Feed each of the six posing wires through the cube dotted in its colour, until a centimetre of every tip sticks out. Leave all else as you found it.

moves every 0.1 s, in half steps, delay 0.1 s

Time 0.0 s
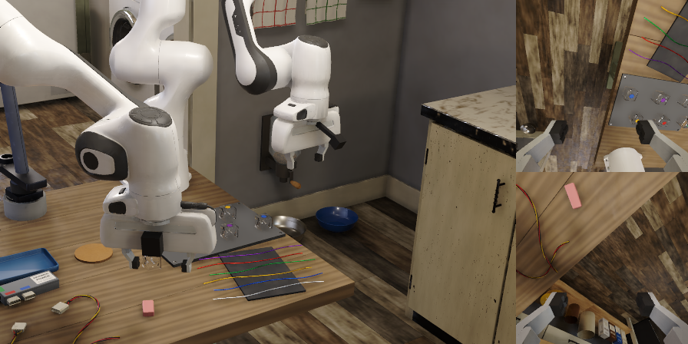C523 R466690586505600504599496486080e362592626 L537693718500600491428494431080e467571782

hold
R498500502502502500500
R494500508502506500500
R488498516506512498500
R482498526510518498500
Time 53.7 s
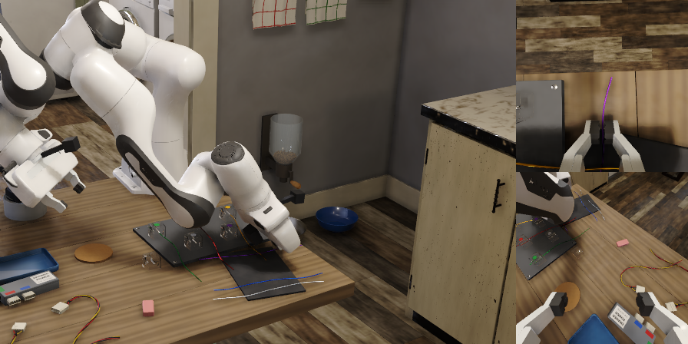C523 R416687647575564485480500402080e315579694 L523730686542587527553501415005e412622703

L502508500
hold
L500500500500500498497
L500500500
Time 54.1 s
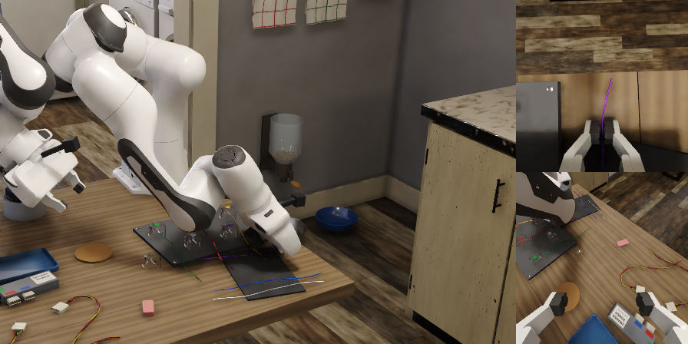C523 R416687647575564485480500402080e315579694 L524732686542587527553500415005e413623702

hold
hold
L502500502
L510498504
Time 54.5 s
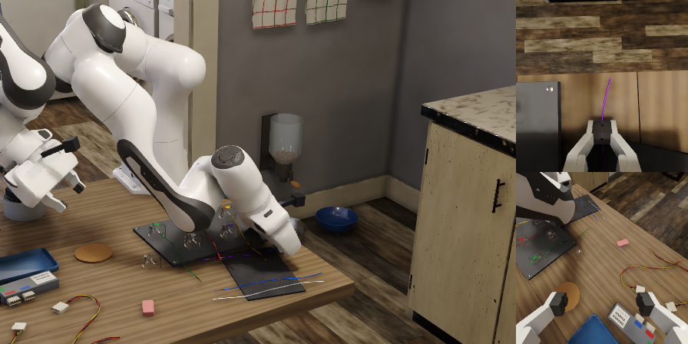C523 R416687647575564485480500402080e315579694 L524732686543586527553500415000e412624702

L520498506
L540496513
L560496523e550498479
L574496529e562502475
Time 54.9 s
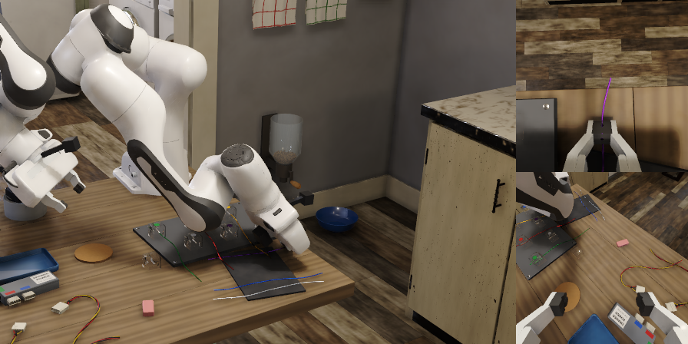C523 R416687647575564485480500402080e315579694 L531731688543586527553500415000e417623700

L580498529e570504477
L584498531e576504479
L582498531498500500500e576504483
L578492529e568502489
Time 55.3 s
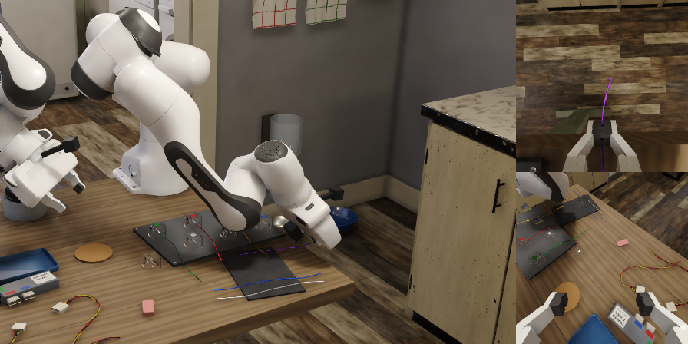C523 R416687647575564485480500402080e315579694 L548731695543586527553501415000e432624695

L572484525
L558470519
L542460515
L524464508
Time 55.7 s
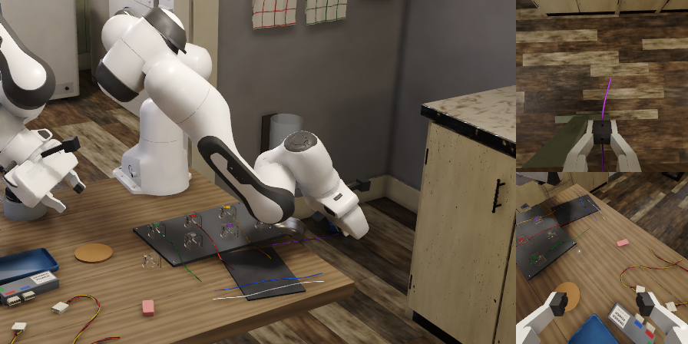C523 R416687647575564485480500402080e315579694 L564725700542587526553500415000e446622694

L514474506
L506488502
hold
hold
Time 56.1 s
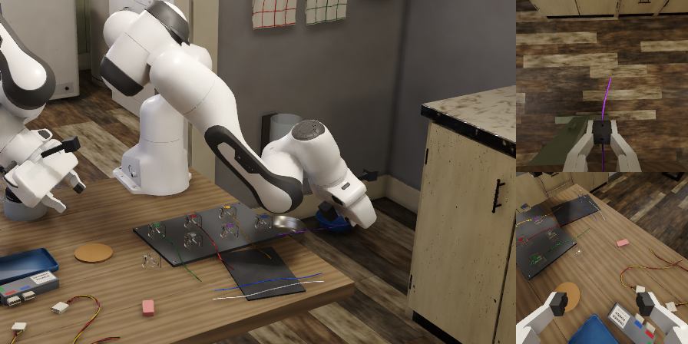C523 R416687647575564485480500402080e315579694 L566721701543587526553500415000e446620695

hold
L494500498500496500500
L488500496500490500500
L480502494500482500500e468522494
L472504492500474502500e462526493
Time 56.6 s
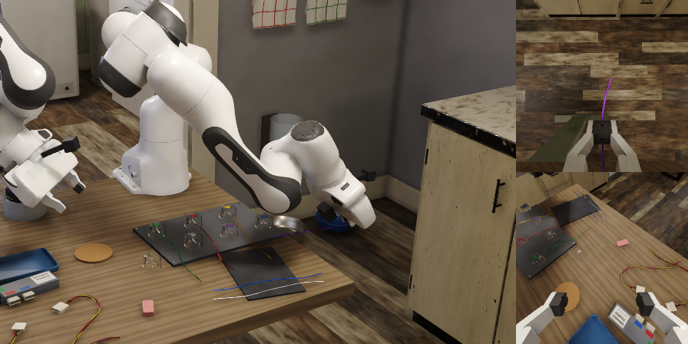C523 R416687647575564485480500402080e315579694 L564721701542587528556500417000e445621695

L464504488500468502500e460524495
L460502487500464502500e462520497
L458504485500464502500e468516500
L458504485498464500500e474512502
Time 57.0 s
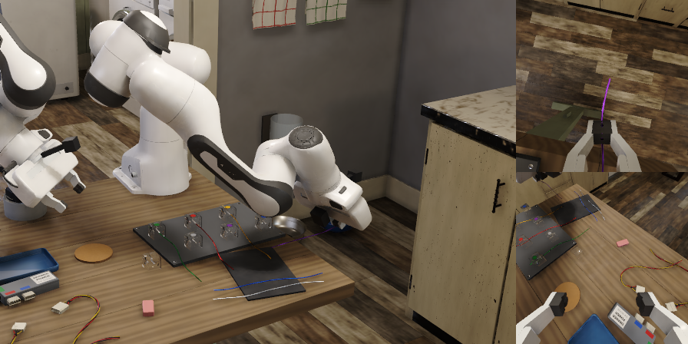C523 R416687647575564485480500402080e315579694 L557722699533587536574500433000e436626694

L458504485498462500500e478510502
L458502485500462502500e482508502
L458500485500464502500e486504502
L458500483498464502500e490500502
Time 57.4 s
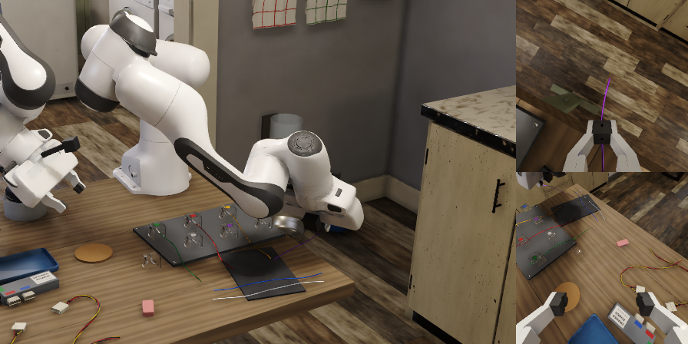C523 R416687647575564485480500402080e315579694 L547723696521588543590499457000e431629694

L460500483498462502500e492498502
L458502485498462502500e494496502
L458502485498464502500e496496502
L458502483498464502500
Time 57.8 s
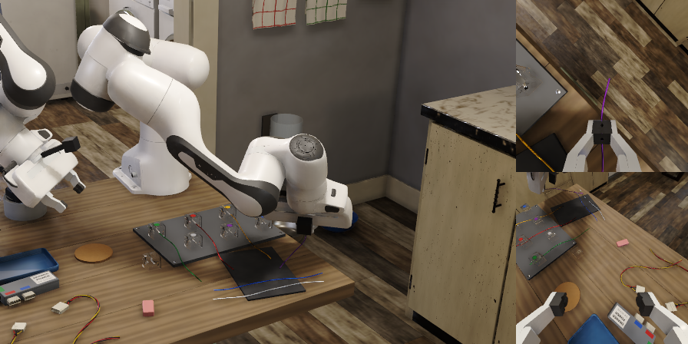C523 R416687647575564485480500402080e315579694 L538723692507588546599499486000e428629695

L458500483498462502500
L458500483498462500500
L458500483498464500500e496494502
L458502483498464502500e496496502
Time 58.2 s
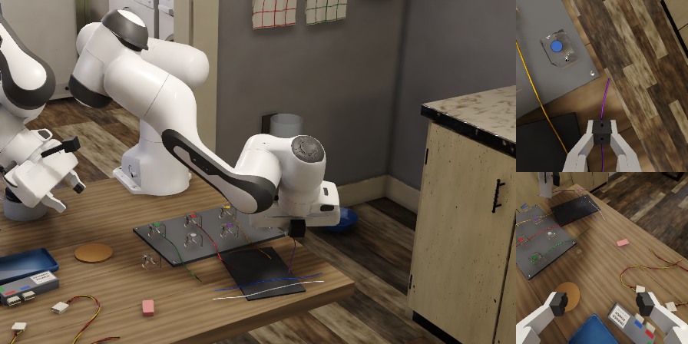C523 R416687647575564485480500402080e315579694 L528723689494589545599499515000e427627695

L460502483500464502500e498494502
L460502481498462500500e496490504
L458500481498462500500e494488506
L458500483498464500500e494488506
